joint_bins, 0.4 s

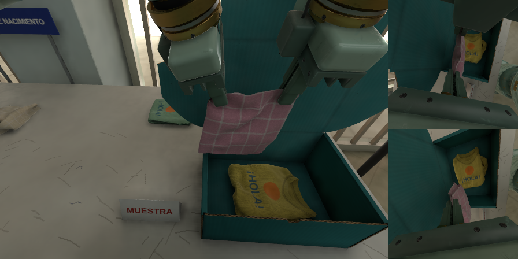R joints 148 36 -97 114 -102 106 131, 473 -127 277, 30 3 -95, -95 -1 -30, 3. L joints 129 21 -77 107 131 -100 28, 469 -25 274, 28 -33 -90, -95 1 -30, 3. Torso joints 188. Base. Head 3 42. Camera 221 3 426, 74 4 -67, 5 -100 0

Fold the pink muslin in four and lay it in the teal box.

128 128 128 128 128 128 128 0 128 128 128 128 128 128 128 0 128 127 79 128 128 128
